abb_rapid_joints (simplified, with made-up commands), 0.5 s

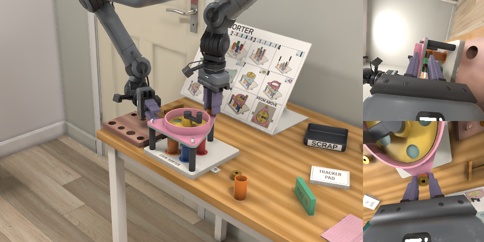R joints 81 -3 -133 97 -48 -13 -161, 308 0 113, 0 0 -100, 18 98 0, 28. L joints 33 36 -103 61 -39 71 78, 185 124 86, -41 -91 0, 1 0 -100, 26. Torso joints 693. Base. Camera -777 -927 770, 64 63 -44, 70 -71 2
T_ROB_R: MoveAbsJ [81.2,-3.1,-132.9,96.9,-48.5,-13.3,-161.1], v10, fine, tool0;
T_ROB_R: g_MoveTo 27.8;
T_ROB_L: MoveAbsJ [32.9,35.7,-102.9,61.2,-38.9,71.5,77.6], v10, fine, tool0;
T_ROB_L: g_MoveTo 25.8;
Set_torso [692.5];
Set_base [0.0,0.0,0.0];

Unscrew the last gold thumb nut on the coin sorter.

T_ROB_R: MoveAbsJ [85.0,-7.1,-138.3,97.5,-43.0,-10.4,-172.5], v50, fine, tool0;
T_ROB_R: g_MoveTo 37.8;
T_ROB_L: MoveAbsJ [32.9,35.7,-102.9,61.1,-38.9,71.5,77.6], v10, fine, tool0;
Set_base [0.0,0.1,0.0];
